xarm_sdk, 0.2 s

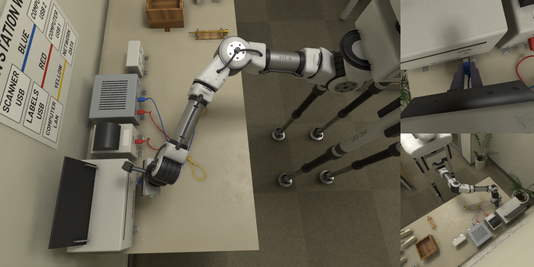R 895 285 74, 51 -1 -86, -1 -100 0, 15. Base. Camera 688 420 890, 0 -35 -94, -100 3 -2
arm.set_servo_cartesian([894.9, 284.7, 74.1, 179.9, -30.4, -0.7])
arm.set_gripper_position(113)
base.move(0.0, 0.0, 0.0)

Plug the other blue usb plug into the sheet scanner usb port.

arm.set_servo_cartesian([900.5, 280.5, 67.1, 179.9, -30.4, -0.7])
arm.set_gripper_position(59)
